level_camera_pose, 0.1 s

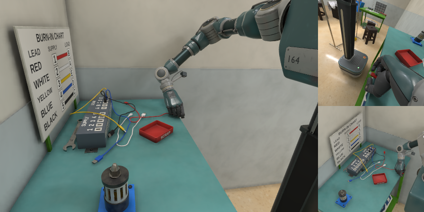R 123 383 793, 32 94 7, 20 0 -98, 11, tips 18 29 106, 17 65 108, 6 44 74, -10 41 64, -22 39 59. Base. Camera 1194, 2 39 92, 100 -4 0
R531596448532594507520500402011t500500500i500500500m500500500r500500500l500500500 B500500500

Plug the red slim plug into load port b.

R530596448533594507520500402009t500501500i501500500m500499502r500500501
